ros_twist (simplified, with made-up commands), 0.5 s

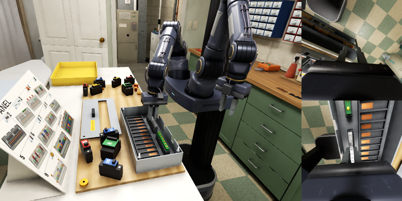R 378 302 68, 3 1 -100, 100 2 3, 11. L 136 480 183, 0 0 -100, -41 91 0, 31. Base. Camera 613 1008 532, -27 -85 -45, -96 27 6

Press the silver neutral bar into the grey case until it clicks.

right_twist: {linear: {x: 0.007, y: 0.001, z: -0.001}, angular: {x: 0.00, y: 0.00, z: 0.00}}
right_gripper: {position: 0.000}
left_twist: {linear: {x: -0.001, y: 0.000, z: 0.000}, angular: {x: 0.00, y: 0.00, z: 0.00}}
left_gripper: {position: 0.031}
cmd_vel: {linear: {x: 0.000, y: 0.000}, angular: {z: 0.000}}
